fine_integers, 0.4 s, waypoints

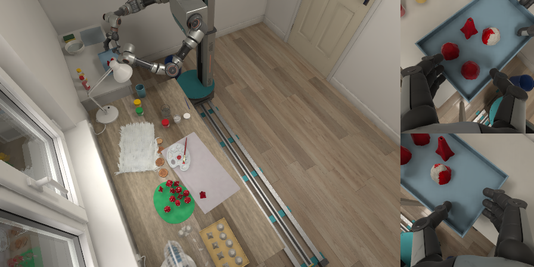R 714 -111 147, 49 36 -79, 70 -70 12, 60, tips 0 -40 145, 23 38 147, 0 38 147, -23 37 146. L 703 91 151, 40 -45 -80, -70 -71 5, 90, tips 0 54 145, 23 -52 147, 0 -53 147, -23 -51 147. Base. Camera 780 1705 1523, -23 -46 -86, -89 45 0
71392,-11088,14679,-26116,-11450,-9485,6000,0,-3998,14522,2303,3773,14667,0,3772,14656,-2303,3747,14613,70278,9123,15093,25384,-10158,8199,8995,0,5440,14481,2303,-5226,14693,0,-5325,14672,-2303,-5142,14694,0,0,0

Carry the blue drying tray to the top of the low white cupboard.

76971,-12000,12253,-25967,-11506,-9642,5999,0,-3989,14536,2303,3821,14670,0,3833,14650,-2303,1836,14267,75944,7163,12685,25210,-10228,8377,8969,0,5452,14473,2303,-5261,14690,0,-5261,14690,-2303,-3242,14694,2,13,0
